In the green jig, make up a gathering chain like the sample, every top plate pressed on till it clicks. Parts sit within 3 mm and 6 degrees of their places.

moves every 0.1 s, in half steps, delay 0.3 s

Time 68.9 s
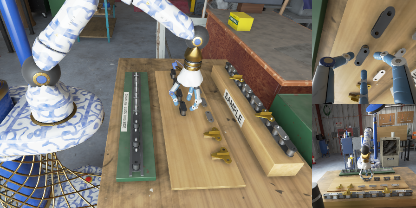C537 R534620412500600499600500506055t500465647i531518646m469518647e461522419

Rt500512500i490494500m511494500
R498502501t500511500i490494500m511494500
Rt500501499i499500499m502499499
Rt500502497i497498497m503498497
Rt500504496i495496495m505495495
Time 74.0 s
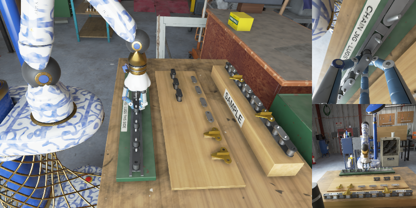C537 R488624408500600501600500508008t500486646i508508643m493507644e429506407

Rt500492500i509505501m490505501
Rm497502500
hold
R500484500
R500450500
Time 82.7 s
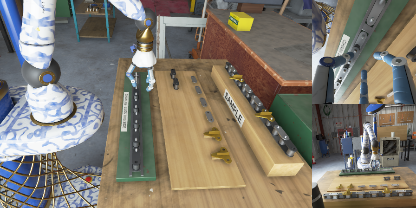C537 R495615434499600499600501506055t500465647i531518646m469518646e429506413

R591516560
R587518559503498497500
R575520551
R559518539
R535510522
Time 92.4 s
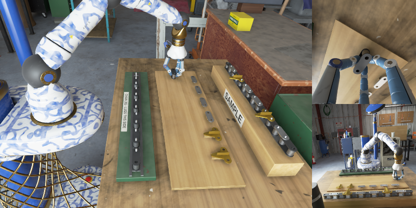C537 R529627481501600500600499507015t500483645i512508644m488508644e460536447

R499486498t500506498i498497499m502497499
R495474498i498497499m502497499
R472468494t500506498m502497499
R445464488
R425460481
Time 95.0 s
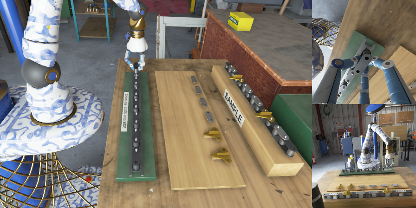C537 R483616470499600501600501506008t500485646i508507643m492507643e429510428

R500510500
R500510500
R500510500
R499510498e497504510
R499510498
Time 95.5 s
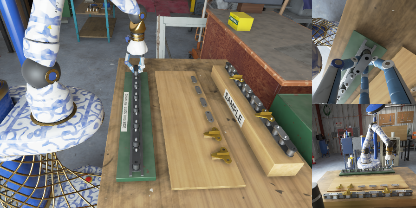C537 R483620470499600501600501507008t500485646i508507643m492507643e431510429

R500510500
R500510500
R500508500
hold
hold
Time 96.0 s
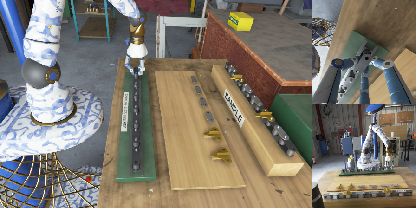C537 R483623470499600501600501507008t500485646i508507643m492507643e431511431

hold
Rt500504498i500498499m500497499
Rt500495500i508503502m491502502
Rt500483501i519508503m481508503
Rt500479501i522510503m477511503
Ri520510502m480510502
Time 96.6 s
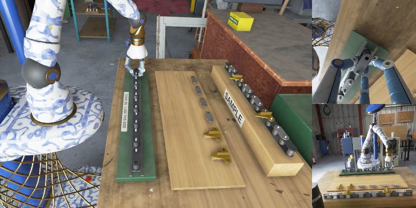C537 R483624470499600501600501507008t500485646i508507643m492507643e431512432

Rm489506500
Ri504502500m496502500
Rm501500500
R500484500i499499500m501499500
R500450500
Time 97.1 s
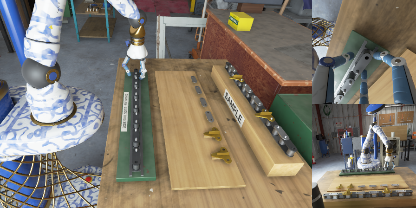C537 R483624470499600501600501507057t500464647i532518647m468518647e431512432

R514440498
R546466501
R575492504
R592502503
R598502501499500498500
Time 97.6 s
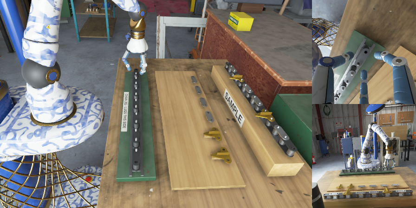C537 R484616470500600502600500506057t500464647i532518647m468518646e429510428

R600504502
R600508502
R600512502
R600512502
R600516502
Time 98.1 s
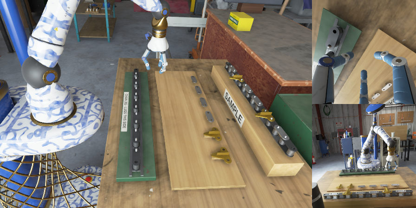C537 R509615470499600500600501506057t500464647i532518647m468518646e443518437

R600518502
R598520503
R591522502
R574520500500500496500
R550514501
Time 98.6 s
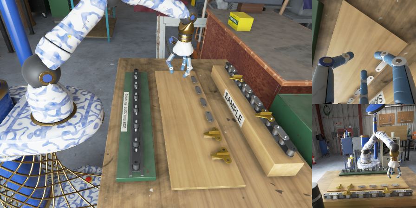C537 R536618471499600500600501506057t500464647i532518647m468518646e464535441

R524506501
hold
hold
hold
R501516502t500505500i495497500m504498500
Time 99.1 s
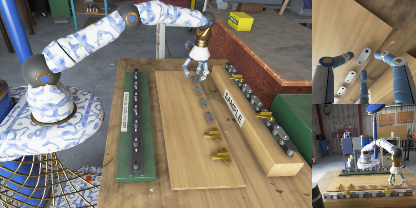C537 R553623470500600500600500507057t500464647i532518647m468518646e477554441

R500528504t500510500i491495500m509495500
R500524504500498500500t500512500i489494500m510494500
R500512500t500512500i489494500m510494500
Rt500502499i497498499m502499499
Rt500503499i495497498m505497498
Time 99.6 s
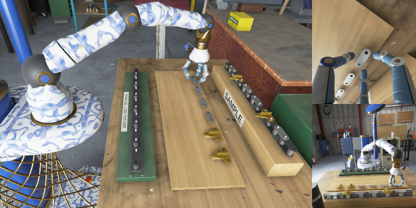C537 R553626471501600500600499507049t500468647i528516647m472516647e477555441

R500502500t500503498
Rt500505499m505497499
Rm502498500
Rt500504499
R500498500i499497500
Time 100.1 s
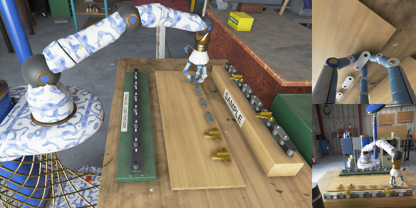C537 R553627471501600500600499507030t500476646i519512646m481511645e478555442

R500488500m501497499
R496476500
R470472495
R442474489e444418506
R419472486
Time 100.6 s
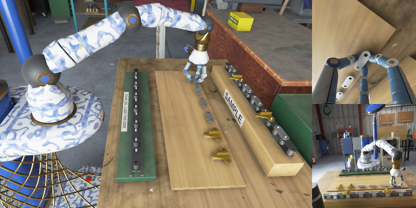C537 R553627471501600500600499507028t500477646i518511646m482512646e477555441

R406472482
R402474482i500497499m500497499
R404478483
R402482482
R402486482
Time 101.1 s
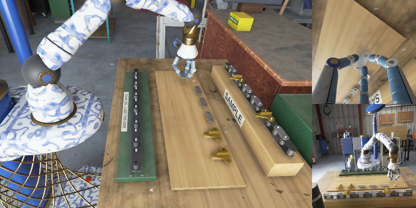C537 R536619468501600501600499507028t500477646i518511646m482511646e462534441

R400490483
R401494484
R403498484
R404502483
R419504486
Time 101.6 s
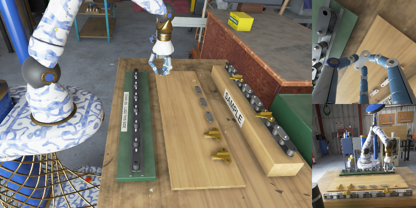C537 R509615464502600501600498507028t500476646i518511646m482511645e442516433

R439504488
R465502495
hold
hold
hold
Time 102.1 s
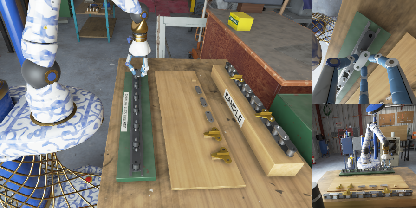C537 R486616460501600501600499507028t500476646i518511646m482511645e428508423

R502504499500502504500
R503508501501504508500
R503508501
R500506500
R499508498
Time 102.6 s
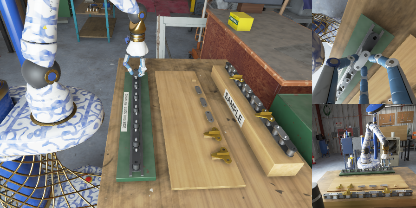C537 R484617460499600500600501507028t500476646i518511646m482511645e428508423

R500508500
R500504500
hold
hold
Rt500503499i501498500
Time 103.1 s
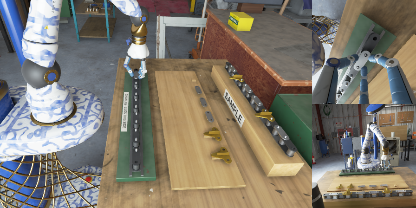C537 R484619460497600501600503506028t500476646i518510646m482511645e430509425

R500500500t500501500i500499500m500499500
Rt500499500i501500500m499500500
Rt500499500i501501500m499501500
R500500500t500498500i502501500m498501500
Rt500498500i503501500m497502500
Rt500495499i506503500m494503500
